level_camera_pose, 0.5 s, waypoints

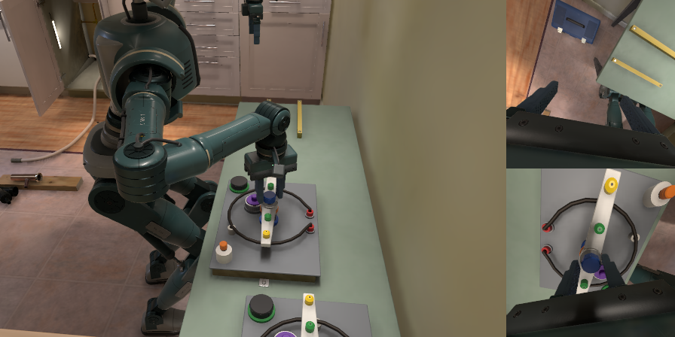R 39 619 739, 0 100 0, -93 0 -36, 39. L 4 490 1519, 0 100 0, 15 0 -99, 110. Base. Camera 741, 0 59 81, 100 0 0
R510655435500600500407500464039 L501623630500600500515500401110 B500500500

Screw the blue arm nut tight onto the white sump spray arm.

R510655435500600500493500400039
